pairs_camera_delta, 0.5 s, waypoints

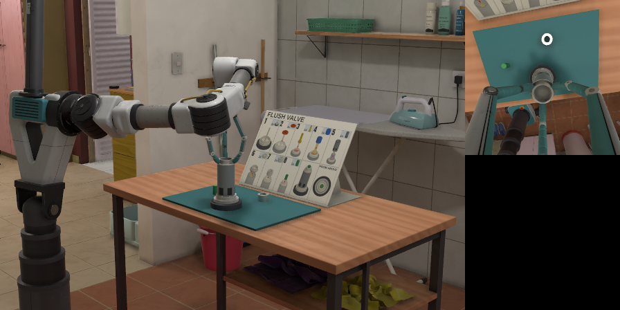R -22 14 2230, 0 98 22, 7 22 -97, 46, tips 0 -28 198, 26 15 198, -25 15 198. Base. Camera 671, 0 -98 -22

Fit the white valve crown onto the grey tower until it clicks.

position x=+27 y=-35 z=+7 rotation rx=+0.0 ry=+0.0 rz=-0.1 grip=-5 thumb thumb_x=+0 thumb_y=+3 thumb_z=+0 index index_x=-4 index_y=-3 index_z=+0 middle middle_x=+4 middle_y=-3 middle_z=-1 | base forward=+0 left=+0 turn_left=+0.0
